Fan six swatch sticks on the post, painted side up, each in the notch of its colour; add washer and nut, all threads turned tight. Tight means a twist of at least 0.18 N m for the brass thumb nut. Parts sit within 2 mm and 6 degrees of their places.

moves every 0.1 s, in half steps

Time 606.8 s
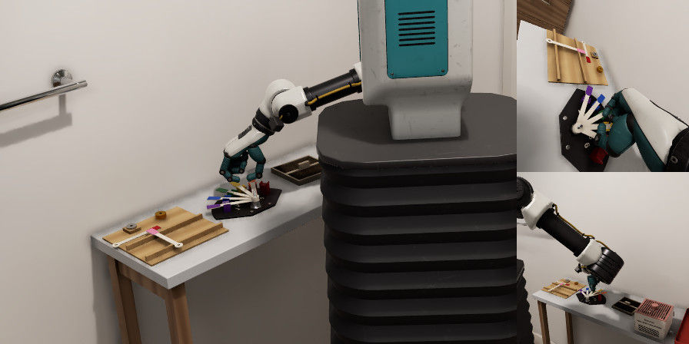C523 R472696710498600500400498500005t517532606i518562608m506543574r490540566l479539560e572625696

R408492441500492506500
R406496441500492506500
R406496441500492506500
R407496443500492506500
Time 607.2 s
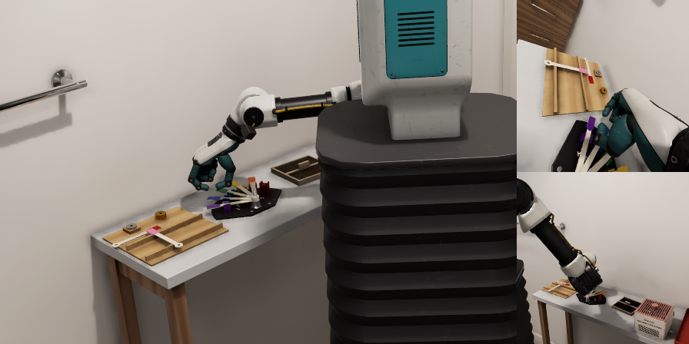C523 R454696698495600500400495494005t517532606i518562608m506543574r490540566l479539560e557640682

R408496441500492506500
R408498441499492504500
R407496440499492504500
R408496441500492506500
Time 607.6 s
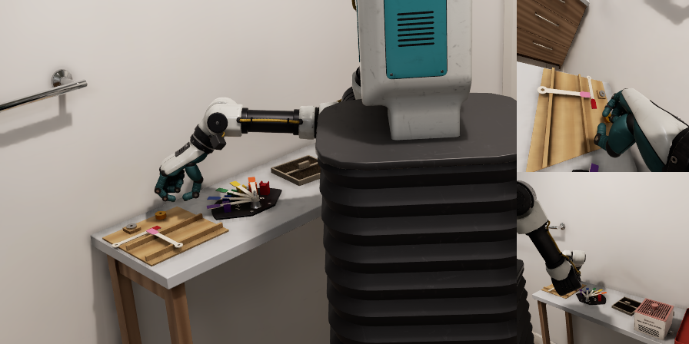C523 R436696687492600499401492489005t517532606i518562608m506543574r490540566l479539560e539647668

R408496441500492506500
R410500442500492506500
R411502444499492507500
R425508453500492506500
